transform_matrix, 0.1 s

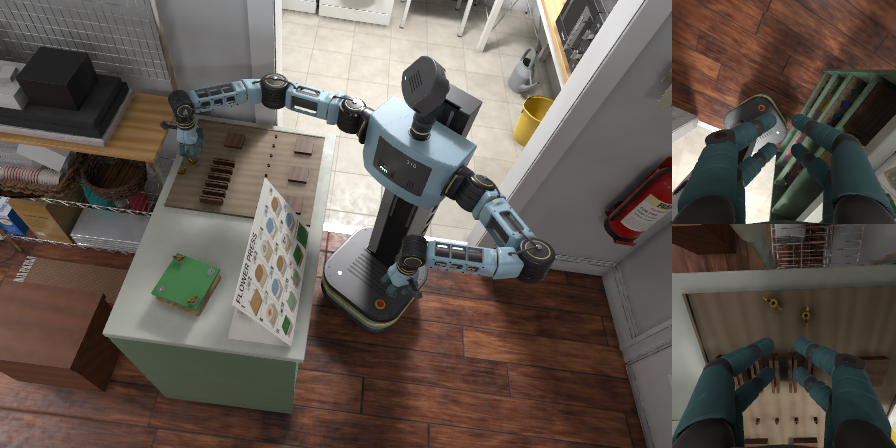R 440 -638 933, 0 0 -100, -85 -53 0, 20, tips 19 -18 131, 19 18 131, -19 18 131, -19 -18 131. L 386 214 941, -1 0 -100, 87 -50 -1, 15, tips 18 15 131, 19 -16 131, -19 -15 131, -19 16 131. Base. Camera 1030 357 2142, -48 -29 -83, -63 77 9
right matrix: 0.527 -0.850 0.001 0.440 -0.850 -0.527 0.001 -0.638 -0.001 -0.001 -1.000 0.933; gripper: 0.020; thumb: 0.019 -0.018 0.131; index: 0.019 0.018 0.131; middle: -0.019 0.018 0.131; ring: -0.019 -0.018 0.131
left matrix: 0.498 0.867 -0.006 0.386 0.867 -0.498 0.001 0.214 -0.002 -0.006 -1.000 0.941; gripper: 0.015; thumb: 0.018 0.015 0.131; index: 0.019 -0.016 0.131; middle: -0.019 -0.015 0.131; ring: -0.019 0.016 0.131
base: 0.000 0.000 0.000

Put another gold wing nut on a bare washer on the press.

right matrix: 0.527 -0.850 0.001 0.434 -0.850 -0.527 0.002 -0.653 -0.001 -0.002 -1.000 0.924; index: 0.019 0.017 0.131; ring: -0.019 -0.017 0.131
left matrix: 0.499 0.867 -0.006 0.386 0.867 -0.499 0.001 0.214 -0.002 -0.005 -1.000 0.941; thumb: 0.018 0.016 0.131
